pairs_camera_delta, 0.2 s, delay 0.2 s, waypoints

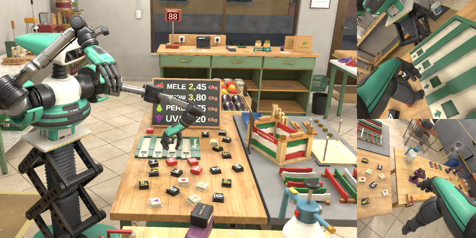R -246 -118 1209, -2 94 35, 82 22 -54, 96, tips 15 -12 123, 21 106 124, 4 106 125, -13 107 122, -28 104 102. L -31 135 1691, -2 94 34, 100 2 -1, 28, tips 15 -25 125, 24 -68 126, 6 -69 125, -10 -40 66, -21 -39 59. Base. Camera 775, 2 -94 -35

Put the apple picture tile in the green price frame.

R: position x=+0 y=+0 z=+0 rotation rx=-0.1 ry=+0.1 rz=-0.1 | L: position x=+2 y=-2 z=-11 rotation rx=+0.0 ry=-3.8 rz=-1.2 grip=+12 thumb thumb_x=+0 thumb_y=+8 thumb_z=+0 index index_x=+0 index_y=-8 index_z=+0 middle middle_x=+0 middle_y=-8 middle_z=+0 ring ring_x=+0 ring_y=+1 ring_z=-1 little little_x=+0 little_y=+0 little_z=+0 | base forward=+0 left=+0 turn_left=-0.1
